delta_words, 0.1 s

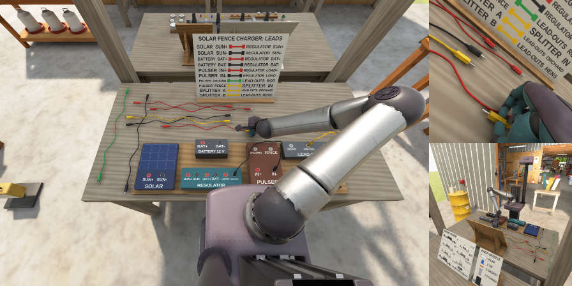R 184 789 485, 0 100 0, 0 0 100, 0, tips 18 35 106, 19 56 108, 6 44 69, -10 40 61, -21 40 55. Base. Head 0 62. Camera 1642, 0 88 47, 100 0 0

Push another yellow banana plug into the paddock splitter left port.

R up 29 tipaway 0t503524485i506476481m500500498r500500498l500500499 B500500500
